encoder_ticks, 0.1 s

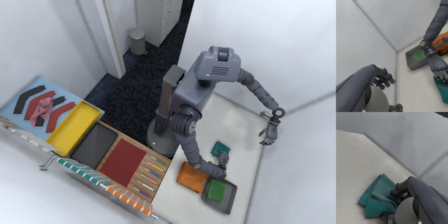R joints 33 13 -47 36 106 -63 -112, 486 -61 804, -1 36 -93, -3 93 36, 27, tips 15 22 124, 21 64 125, 4 64 126, -12 62 122, -27 66 109. L joints 54 35 -55 72 100 -56 -55, 620 117 1079, 9 -26 -96, -31 91 -28, 48, tips 15 -16 124, 21 -79 125, 4 -78 125, -13 -79 121, -28 -81 109. Torso joints 889. Base. Camera 48 -497 2085, -10 38 -92, 85 51 12
2423,2199,1511,2458,3256,1334,771,27,15,22,124,21,64,125,4,64,126,-12,62,122,-27,66,109,2666,2442,1423,2871,3187,1407,1417,48,15,-16,124,21,-79,125,4,-78,125,-13,-79,121,-28,-81,109,889,0,0,2048

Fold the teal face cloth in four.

2426,2182,1520,2420,3267,1324,744,18,15,27,124,21,59,125,4,58,125,-12,57,122,-27,61,109,2667,2440,1424,2867,3188,1406,1416,48,15,-16,124,21,-79,125,4,-79,126,-13,-79,121,-27,-81,109,889,0,0,2048
